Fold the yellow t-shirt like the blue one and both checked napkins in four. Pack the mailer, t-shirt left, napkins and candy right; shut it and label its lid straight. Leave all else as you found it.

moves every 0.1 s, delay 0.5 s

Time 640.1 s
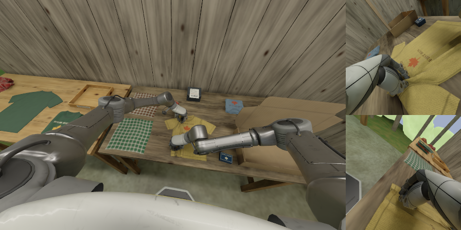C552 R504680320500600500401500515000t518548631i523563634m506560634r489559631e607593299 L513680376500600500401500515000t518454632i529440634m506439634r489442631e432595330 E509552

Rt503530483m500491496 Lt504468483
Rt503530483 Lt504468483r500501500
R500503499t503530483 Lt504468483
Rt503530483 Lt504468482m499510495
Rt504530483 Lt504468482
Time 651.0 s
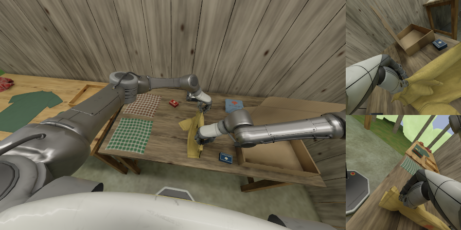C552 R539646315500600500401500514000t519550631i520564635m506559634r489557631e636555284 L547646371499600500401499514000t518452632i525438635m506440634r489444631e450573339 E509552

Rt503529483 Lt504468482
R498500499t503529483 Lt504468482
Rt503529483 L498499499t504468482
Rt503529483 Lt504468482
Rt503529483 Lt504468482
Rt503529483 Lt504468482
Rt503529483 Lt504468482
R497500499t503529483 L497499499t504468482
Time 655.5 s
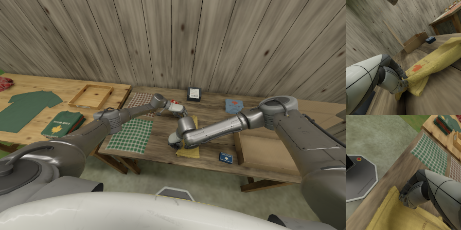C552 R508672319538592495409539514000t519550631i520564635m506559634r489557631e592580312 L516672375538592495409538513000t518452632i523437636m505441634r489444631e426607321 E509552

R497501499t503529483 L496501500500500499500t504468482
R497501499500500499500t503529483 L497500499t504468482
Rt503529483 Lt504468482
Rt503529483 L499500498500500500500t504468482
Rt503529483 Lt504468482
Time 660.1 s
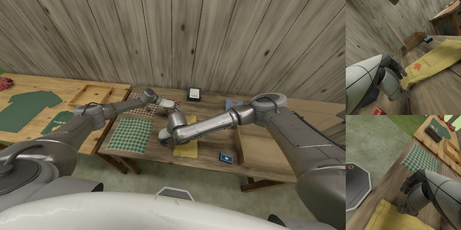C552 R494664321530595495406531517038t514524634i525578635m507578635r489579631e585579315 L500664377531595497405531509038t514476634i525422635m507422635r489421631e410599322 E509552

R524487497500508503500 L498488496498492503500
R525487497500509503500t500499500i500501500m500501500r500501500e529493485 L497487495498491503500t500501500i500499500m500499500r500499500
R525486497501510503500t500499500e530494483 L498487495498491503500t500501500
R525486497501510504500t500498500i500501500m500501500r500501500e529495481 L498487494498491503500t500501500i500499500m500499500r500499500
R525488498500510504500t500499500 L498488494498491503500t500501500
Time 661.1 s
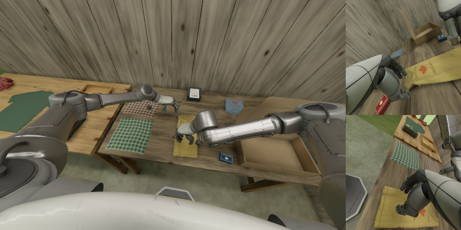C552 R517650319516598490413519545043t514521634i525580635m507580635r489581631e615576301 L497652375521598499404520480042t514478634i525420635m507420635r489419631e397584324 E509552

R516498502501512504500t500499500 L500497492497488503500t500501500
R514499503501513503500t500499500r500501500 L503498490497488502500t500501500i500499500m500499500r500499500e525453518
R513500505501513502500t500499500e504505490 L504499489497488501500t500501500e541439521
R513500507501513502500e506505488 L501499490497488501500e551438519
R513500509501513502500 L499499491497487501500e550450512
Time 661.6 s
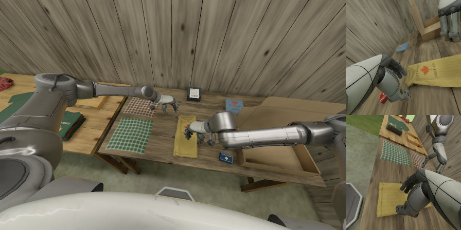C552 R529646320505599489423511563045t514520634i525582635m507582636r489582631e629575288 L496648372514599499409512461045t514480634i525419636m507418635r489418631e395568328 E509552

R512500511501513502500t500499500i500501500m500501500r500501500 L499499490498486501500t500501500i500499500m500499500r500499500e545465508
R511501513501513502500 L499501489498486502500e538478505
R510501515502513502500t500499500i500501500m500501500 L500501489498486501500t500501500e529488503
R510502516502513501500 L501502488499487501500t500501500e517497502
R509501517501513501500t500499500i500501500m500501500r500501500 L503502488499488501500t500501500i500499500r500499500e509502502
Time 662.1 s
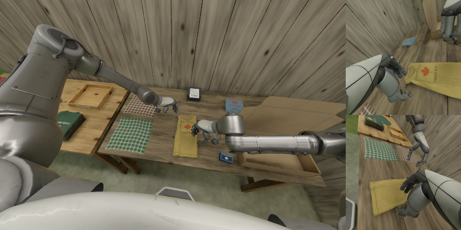C552 R536646323497599490440507580047t513519634i525582635m507582636r489583631e634579278 L496648367513599496420508441047t513481634i525418636m507417635r489417631e412539338 E509552

R507503516501512501500 L503501489498489500500e507503501
R506503517502511501500 L503501489498489500500e507503501
R506503516501510501500 L503501489499490500500e506505502
R505503516501510501500t500499500i500501500m500501500r500501500 L504501489499490500500t500501500m500499500e504506502
R504504515501509501500 L503502489499491500500e504507502
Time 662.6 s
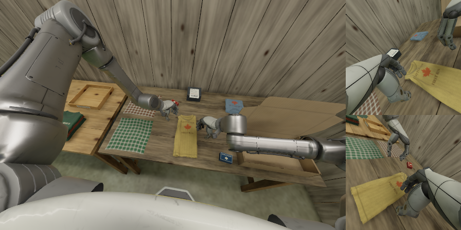C552 R542647332492599493461503592049t513518634i525583635m507583636r489584631e635583274 L497648362512599496438505422049t513482634i525417636m507416635r489416631e429526340 E509552

R503504514501508501500t500499500i500501500 L503502490499492500500t500501500i500499500m500499500r500499500e504506502
R503503513501508501500 L503501492499493500500t500501500e503505502
R502504510501507501500 L502502492499494500500e504507501
R500502506 L501501495e503504501
L501500497500499500500e502504500
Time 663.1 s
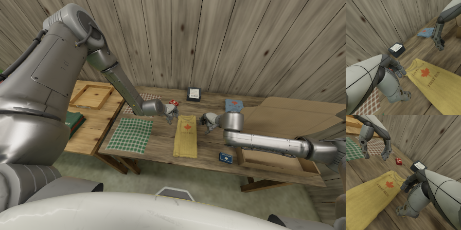C552 R545649341488599496481501598051t513518634i525584635m507585636r489585631e633587274 L499649357513599495455502411050t513482634i525416636m507416635r488415631e432527341 E509552

L500499499e500502500
L499499499e500501500
hold
hold
R499499499
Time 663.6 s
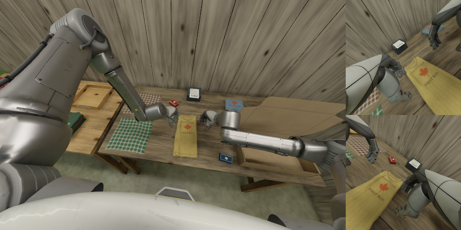C552 R546651347486599498491500600052t513517634i525585635m507585636r489585631e631591275 L500651354513599495464500407052t513483634i525415635m507415635r488415631e434530341 E509552

R498499499 L498500499
hold
hold
hold
R496503499 L503503498e502508501
R493507499t500499500i500501500m500501500r500501500 L506507497t500501500i500499500m500499500r500499500e501514502
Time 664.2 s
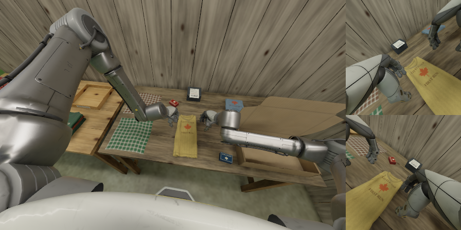C552 R546650347486599499491500600052t513517634i525585635m507585636r489585631e631590275 L500650354513599495464500407052t513483634i525415635m507415635r488414631e434530341 E509552

R491510499 L507510497e499520502
R489511499 L507511497e494523502
R489512499 L508512497e493524502
R488512498t500499500 L508512496m500499500e495526501
R489513498 L508513495e495528501
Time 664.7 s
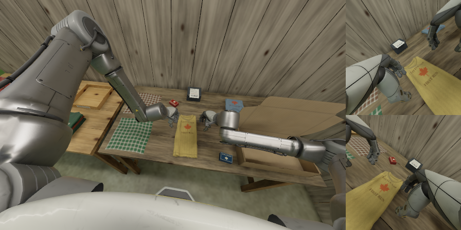C552 R545651347486599499491500600052t513517634i525585635m507585636r489585631e630591275 L501651353513599495464500407052t513483634i525415635m507415635r488414631e433531342 E509552

R489513499i500501500m500501500r500501500 L508513496t500501500i500499500r500499500e496529500
R490514499500501500500 L507514497e496527499
R491514499 L506514497500500500500e495526498
R493512499 L505512497e495525497
R494512498 L504512497e496523497
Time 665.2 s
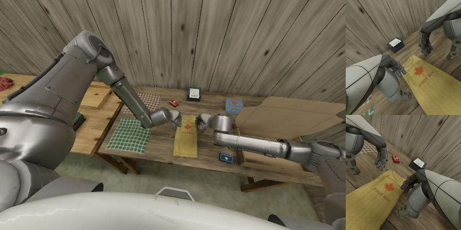C552 R540658347486599498491500600054t513516634i525586635m507586636r489586631e626597276 L506658352513599495464500407054t513484634i525414635m507414635r488414631e432543342 E509552

R496511498 L502512498e497520497
R497511499 L501511498e497518497
R498509499 L502509498e500513498
R498508499 L501508499e501512498
R499506499 L501506499
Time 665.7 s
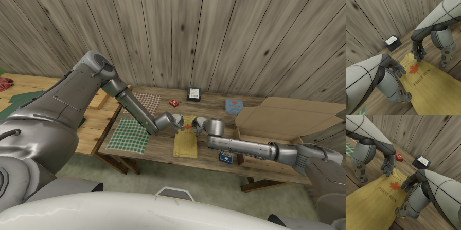C552 R535666347486599498492501600055t513516634i525586635m507587636r488587631e621603277 L509666350513599495464499407055t513485634i525414635m507414635r488413631e429556342 E509552

R499506499 L500506498
R499505499 L500505499
R499504499 L499503500
L499501499
hold
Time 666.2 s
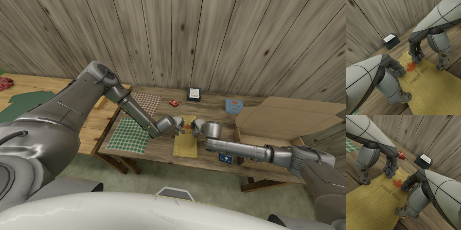C552 R534672347486599498492500600055t513516634i525586635m507587636r488587631e618607276 L510672350513599495464500407055t513485634i525414635m507414635r488413631e428564340 E509552

hold
hold
hold
hold
hold
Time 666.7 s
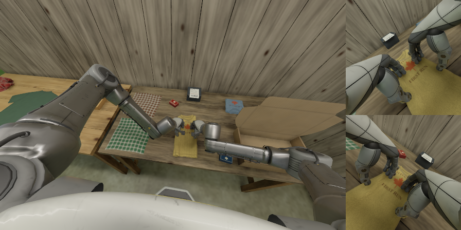C552 R534674347486599499492500600055t513516634i525586635m507587636r488587631e617608275 L511674350513599495464500407055t513485634i525414635m507414635r488413631e428567340 E509552

hold
L500500499
R500501499 L500501499
R500502499 L500502499
R500503499 L499503499
R500503500 L499502499
R499502500 L500502500
R499502499 L500502500
R500502499 L500502499
R500502499 L500502499
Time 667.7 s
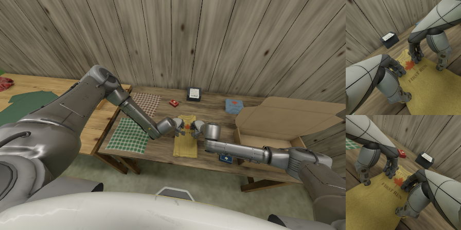C552 R534675347486599499492500600055t513516634i525586635m507587636r488587631e617608275 L511675350513599495464500407055t513485634i525414635m507414635r488413631e428568340 E509552

R500502499 L500502499
R499502499 L499502499
R499502499
R500502499 L500501499
R500502499 L500502499
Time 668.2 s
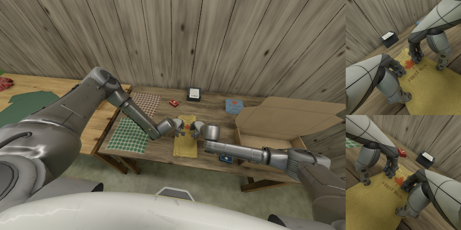C552 R534677347486599499492500600055t513516634i525586635m507587636r488587631e617609275 L511676350513599495464500407055t513485634i525414635m507414635r488413631e428569339 E509552

R500502499
L499501499
R500501499m499500500 L499501499
L500501499
R500501499t500503500i500499500m500499500r500497500 L500501499t500497500i499502500m500501500r500504500
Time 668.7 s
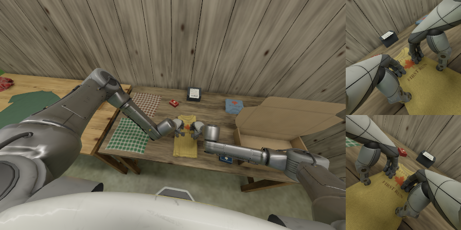C552 R534678347486599499492500600055t513516634i525586635m507587636r488587631e616610274 L511678350513599495464500407055t513485634i525414635m507414635r488413631e428571339 E509552

R500502499t501509499i499495499m500497499r500494500 Lt501490499i499505500m500503500r500506500
Rt501516498i499491499m500495499 L500501499t501484498i499509499m500505499
Rt501515497i499491499m500494499r500496500 Lt501486498i500509499m500506499r500505500
Rt500507499i500495500m500495500r500496500 L499501499t500493499m500505500r500505500
R499501498t499500500r500494500 L499501499t499499500m500504500r500506500
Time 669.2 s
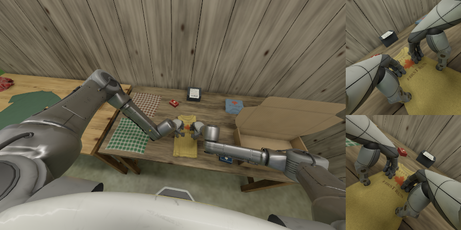C552 R534679347486599499492500600055t513516634i525586635m506587635r488587631e616611274 L511679350513599495464500407055t513485634i525414635m507413635r488413631e428572339 E509552

R499502498t499497502m500497501 L499501499t499502501r500506500
R499502499500500500500t499497502r500496500 L499502499t499503501m499502501
Rt499497501r500497500 Li500500501r500503500
Rt499498500m500498500r500497500 Lr500503500
Rm500499501r500498500 Lt499503500i500499500r500501500
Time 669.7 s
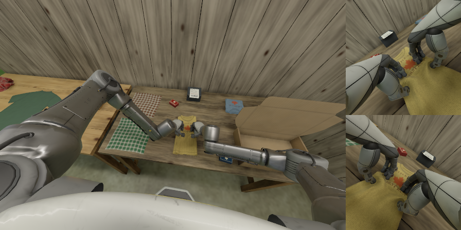C552 R534679347486599499492500600031t516531632i524577634m507581634r489579631e616611274 L511679350513599495464500407031t515469633i525424635m507420635r488421631e428572339 E509552

Rt499495501i501503501m500501501r500503500 Lt499505500i500496500m500498500r500496500
Rt499492501i501506501m499504501r500508500 Lt499508500i500494500m500496500r500492500
Rt499492501m499505501r500509500 Lt499508501i500494501m500495501r500491500
R500502498t499492500i500505500m500505501r500507500 L499501499t499507501i500495500m500495501r500492500
Rt499493500m500505501r500505500 Li500496500r500494500
Ri500503500 Lt499504500m500497501
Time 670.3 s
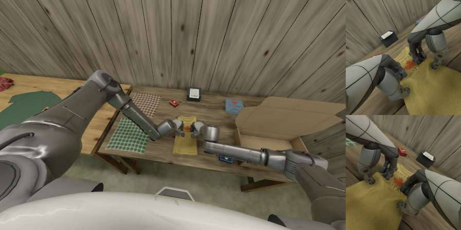C552 R534679347486599500492499600033t515528633i524576635m507578635r489574631e616611274 L511679351513599495464501407033t515473633i525424635m506422635r489426632e428572339 E509552

Rm500504501 L500502500i501498500m500497501
Rt500502500i499500500m500501501r500497500 Lt500498500i501500500m500499501r500503500
R499501499t501510499i500495500m500498500r500493500 Lt501490499i500504500m500501500r500507500
Rt501519497i499490499m500496500 L499502499t502480497i499509499m500504500
R500502499t502525494i499486498m500493499 Lt502474494i499513498m500506499
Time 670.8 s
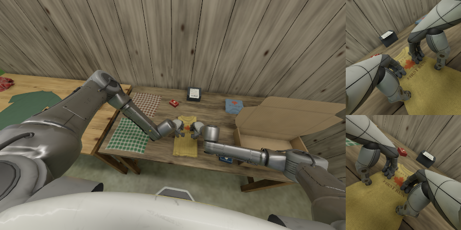C552 R534679347486599499492499600047t513519634i525583635m507581635r489584631e616611274 L511679351513599495464500407047t513481634i524417635m507418635r488416631e428572339 E509552

Rt502523493i499486497m500491498r500496500 Lt502476493i499514497m499509499r500504500
Rt500509498i500493499m500493500r500494500 L499501498t500490497i500508498r500506500
R499501498t498498502i500499500r500494500 Lt498502501i500502500r500507500
Rt498494503r500494500 Lt497507504i500499502m500502501r500506500
Rt498494503i501501501r500495500 Lt497508503i500498501
R499502499t498494502i501502501r500496500 L499502499t498506503i500498501r500504500
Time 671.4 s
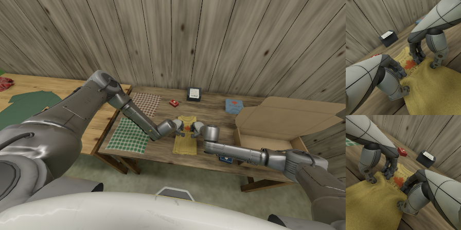C552 R534679347486599499492500600024t516536631i524574634m507578634r489578631e616611274 L511679351513599495464500407024t516464631i524426634m507421634r489421631e428572339 E509552

Rt498495502m500499501 Lt499504502r500504500
Rt499496501r500497500 Lt499504501m500500501
R500502498t499497501r500499500 Li500499501m500499501r500501500
Rt499495501i500503501m500502501r500502500 Lt499506501i501497501m500498501r500498500
Rt499493501i500505501m500504501r500506500 Lt499508501i501496500m500496501r500494500
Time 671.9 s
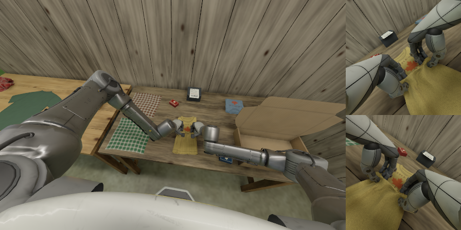C552 R534679347486599499492499600014t517539632i524569634m507572634r489570631e616611274 L511679350513599495464500407014t517460632i524431634m506428634r489429631e428572339 E509552

Rt499492501r500507500 L499501498t499508501i500496500r500494500
Rt499493500i500504500m500504501r500506500 Lt499507500i500496500m500496501r500494500
Rt499494500m499504501r500505500 Lt499505501i500497501
Rt499497501i500500501m499502502r500501500 L499502500t500498500i500499500m500498501r500502500
Rt500505500i500499500m500501501r500497500 Lt501490498i500504499m500501500r500506500
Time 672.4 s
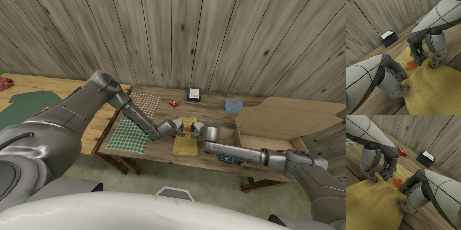C552 R534679347486599499492499600020t516534634i525570635m507571634r489569631e616611274 L511679351513599495464500407020t516465633i524430635m506429634r489431631e428572339 E509552

R500501499t501516497i500493499m500498500r500494500 Lt502482496i499509498m500503500
R500502499t502525493i499488497m500495499 Lt502480494i499510497m500504499
Rt502525491i499486496m500493498r500496500 Lt502477491i499513496m500507498
Rt500514495i499491497m500494499r500496500 Lt501485494m500506499r500503500
Rt500510496i499492497m500494499r500496500 Lt501484493i499512497m500507499
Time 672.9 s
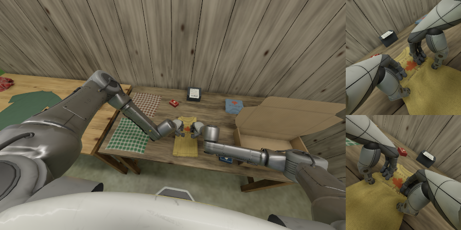C552 R534679347486599499492500600030t515527634i524574635m506573634r489576631e616611274 L511679351513599495464500407030t515473634i525426635m506426634r489425631e428572339 E509552

Rt499507497i499493498 L499502498t500485494r500503500
R499502498t499505499i500494499m500496500r500497500 Lt500488495i499511497r500504500
Rt499500500i500496499m500498500 L499501498t499494498i499508498m500503500r500504500
Rt498497502i500498500m500499501r500498500 Lt499498500i499505499m500502500r500504500
Rt498496502i500499500r500498500 L499502499t499501501i499503499m500501500
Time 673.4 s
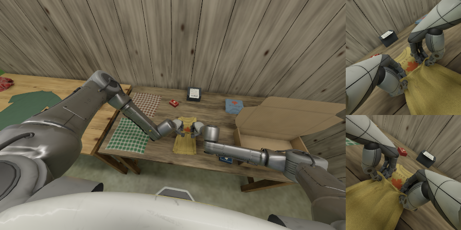C552 R534679347486599499492500600002t519548629i524565633m507568633r489569631e616611274 L511679351513599495464500407002t519452629i524435633m507432633r489431631e428572339 E509552

Rt499498501i500499500 Lt499502501i500503499r500502500
Rt499499500r500498500 L499502498t498505502i500501500m500500501r500499500
Rt500505498i500496499m499498500 Lt498509503i501499501m500500502
Rt500512496i499493498m499496499 Lt499503501m500498501r500501500
Rt501513495i499492498m500495499 Lt500492498i499504499m500501500r500503500
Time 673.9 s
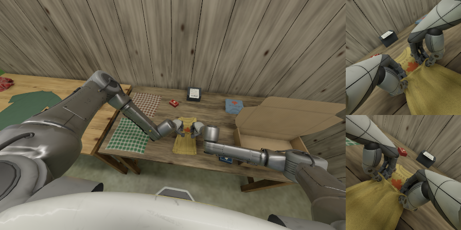C552 R534679347486599499492499600004t518545631i524564634m507566634r489565631e616611274 L511679351513599495464500407002t518453631i524435634m507435634r489435631e428573339 E509552

R500503499t500512495m500496499 L499502498t501485495i499507497m499503499
Rt502521490i498487495m500493498r500499500 Lt502478491i498511496m499506498
R500502498t502522489i498486494r500498500 Lt502477489i498513495m500506498
Rt503527486i498483493m499491497 Lt503471485i498517493m500508497
Rt503529484i498482492m499490496 Lt503471484i498519492m500509497r500502500
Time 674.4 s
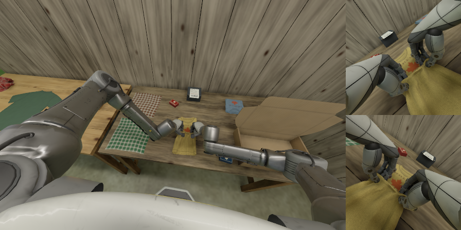C552 R534679347486599499492499600002t518546631i524563634m506565634r489563631e616611274 L511679351513599495464500407008t517459633i525435635m507435634r489436631e428573339 E509552

Rt503529484i497481492 Lt503470484
Rt503529484m500489496 Lt503470483i497520492m499509496r500502500
Rt503529484r500499500 Lt504469483m499510496r500503500
Rt503529484 Lt504469483
Rt503530484i499480491r499498500 Lt504469482i497521491
Rt503530484 Lt504469482m500510496
Rt503530484i498479491m499489496 Lt504469483
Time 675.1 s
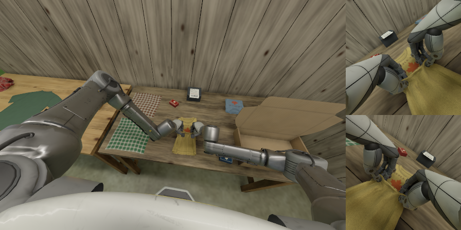C552 R534679347486599499492499600000t518547631i524563634m506563634r489561631e616611274 L511679351513599495464500407000t518453632i525437634m507437634r489438631e428573339 E509552

Rt503530484r500499500 Lt503470483
Rt503530483 Lt503470483m499509496
Rt503530483m499488495 Lt503470483
Rt503530483r500499500 Lt503470483
Rt503530483 Lt503470483r500501500
Rt503530483 Lt503470483
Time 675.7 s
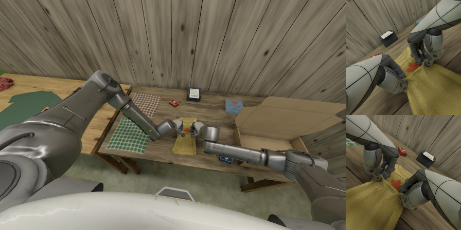C552 R534679347486599499492499600000t518548632i526563635m506563634r488559631e616611274 L511679351513599495464500407000t518451631i520436635m506438634r489440631e428573339 E509552

Rt503530483 Lt503470483
Rt503530483 Lt503470483i501523490
Rt503530483 L498501499t503470483
R500500499t503530483 L498499499t503471483
R500497499t503530483 L499496500t503471483
R500494499t503530483 L499493500t503471483
R500492499t503530483 L499491500t503471483
R500490499t503530483r500499500 L499490500t503471483
R500489500t503530483 L499490500t503471483
R500489501t503530483 L499489500t503471483
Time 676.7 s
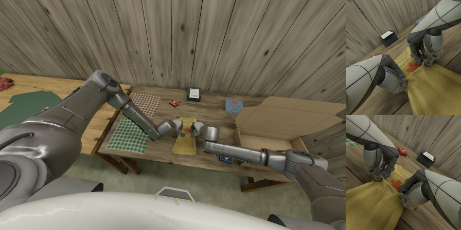C552 R534679347486599499492500600000t518548632i526563635m506563635r488559631e616611274 L511679350513599495464500407000t519451631i518436635m506439634r489440632e428572339 E509552

R500489501t503530483 L499489501t503471483e503488503
R500487501t503530483 L500488501t503471483e503487503
R500487501499500500500t503530483 L500487501t503471483
R500487501t503530483 L500486502t503471483
R500486502t503530483 L500485502t503471483
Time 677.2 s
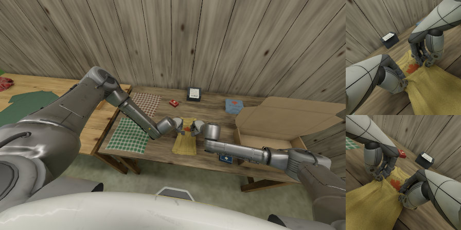C552 R534674347486599499492500600000t518548632i526563635m506563635r488558631e617609275 L511674351513599495464500407000t519451631i518436635m506439634r489441632e427569339 E509552

R500485503t503530483 L499485503500499501500t503471483
R501484503500501500500t504530483 L499485503t503471483
R501484503t503530483e502490508 L500485503500499500500t503471483
R501484503t503530483e502489509 L500485504t503471483
R500484504500501500500t504530483e501490509 L500484505500499500500t503471483
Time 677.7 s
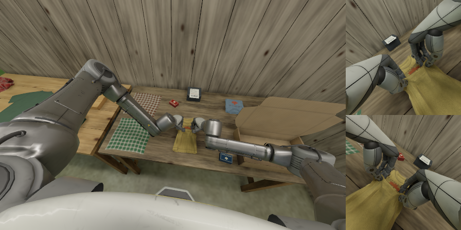C552 R534668348486599498492501600000t518547632i526563635m506563635r488558631e618606277 L511668352513599495464500407000t519451631i518436635m506439634r489441631e427563340 E509552

R500484505t504530483 L500484505t503471483
R501484506t504530483 L500484506500499500500t503471483e501485501
R501485506500501500500t504530483 L500484506500499500500t503471483e502485501
R501485506t504530483 L500484506t503471483e502484501
R501485506t504530483i495479491 L500485506500499500500t503471483
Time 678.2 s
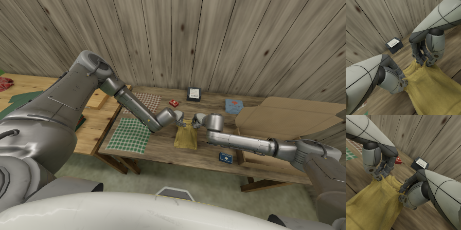C552 R534660350486599498493501600000t518548632i526563635m506563635r488558631e620602280 L511660354513599495465500406000t519451631i518436635m505439634r489441631e426556341 E509552

R502484507500501499500t504530483m500488495 L500485507t503471483
R502485507t503530483 L500486507t503471483
R501487507t503530483i499477490 L500486507500499500500t503471483
R501487506500501500500t503530483 L500487507t503471483
R501487506t503530483m500488495r500499500 L500488506t503471483
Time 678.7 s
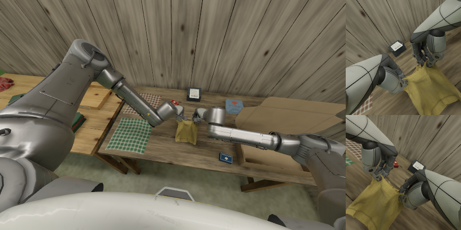C552 R535652354486599499495501600000t518548632i526563635m506563635r488558631e620597283 L511651358513599495467500406000t519451631i518436635m505439634r489441631e426548342 E509552

R501488506t503530483i489484492m500487494 L500488506t503471483
R501489506t503530483 L500489506501499500500t503471483e503488500
R501490505t503530483i491481491r500499500 L499490505t503471483e504489500
R502491504500501500500t503529484i496476490 L499491505t503471483e502491500
R501493503t503529484i500474489 L499493504t503471483e501495499
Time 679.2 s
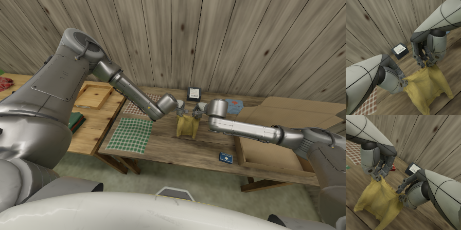C552 R536644358486599499496501600000t519549631i532559634m506562635r488558631e620592287 L512644362513599495468499405000t519451631i518436635m505439634r489441631e426541341 E509552

R500496501t503529484 Lt503471483e501498500
Rt503528484 Lt503471483
Rt503528483 Lt503471483
Rt503528483 Lt503471483
Rt503528483 L499499499t503471483
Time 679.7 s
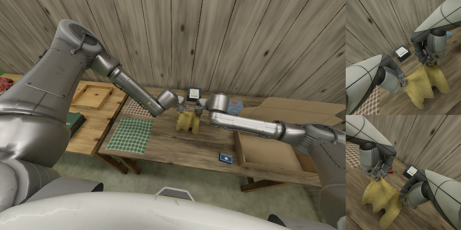C552 R536640362486599499497501600000t519551631i524565636m506561635r488556631e620589289 L512640365513599496469500405000t519451631i518436635m505439634r489441631e426536341 E509552

Rt503528484 Lt503471483
Rt503528484 Lt503471483
Rt503528484 Lt503471483
Rt503528484 Lt503471483
Rt503528483 Lt503471483
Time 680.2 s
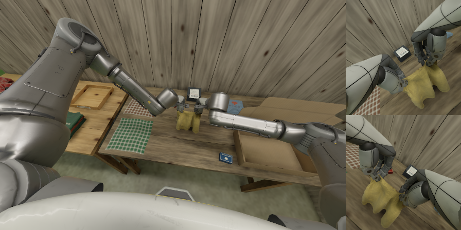C552 R536640362486599499497501600000t519551631i525564636m506561635r488556631e620589289 L512639366513599496469500405000t519451631i518436635m505439634r489441631e427536341 E509552

Rt503528483 Lt503471483
Rt503528484 Lt503471483
Rt503528484 Lt503471483
Rt503528484 Lt503471483
Rt503528484 Lt503471483
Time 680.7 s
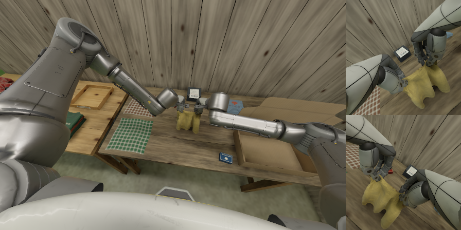C552 R536640362486599499497501600000t519551631i525564636m506561635r488556631e620589289 L512639366513599496469500405000t519451631i518436635m505439634r489441631e427535341 E509552

Rt503528484 Lt503471483
Rt503528484 Lt503471483
Rt503528483 Lt503471483
Rt503528483 Lt503471483
Rt503528484 Lt503471483
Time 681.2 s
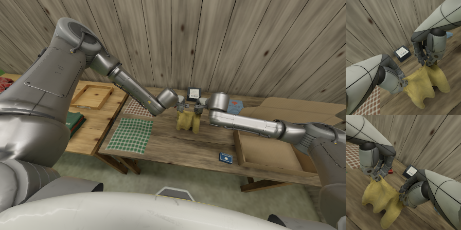C552 R536640362486599499497501600000t519551631i525564636m506561635r488556631e620589289 L512639366513599496469500405000t519451631i518436635m505439634r489441631e427535341 E509552

Rt503528484 Lt503471483
Rt503528484 Lt503471483
Rt503528484 Lt503471483
Rt503528484 Lt503471483
Rt503528484 Lt503471483
